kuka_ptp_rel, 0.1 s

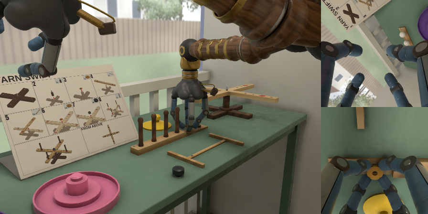R joints -76 20 97 88 -20 -86 -60, 547 -235 35, 0 0 -100, 77 64 0, 27, tips 0 -23 179, 24 1 178, 0 24 179, -23 0 179. L joints 71 -24 -21 138 34 -80 -42, 504 421 356, 81 0 -58, -57 -14 -81, 70, tips 0 45 179, 45 0 179, 0 -45 179, -45 0 179. Torso joints 632. Base. Camera -20 666 382, 60 -76 -25, -79 -62 0

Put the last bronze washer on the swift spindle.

R: PTP_REL {A1 -0.67, A2 0.36, A3 0.16, A4 2.67, A5 -0.34, A6 -2.40, A7 -0.40}
R: GRIP(12.2)
L: PTP_REL {A1 0.00, A2 -0.02, A3 0.01, A4 -0.05, A5 0.01, A6 0.05, A7 -0.05}
L: GRIP(69.8)
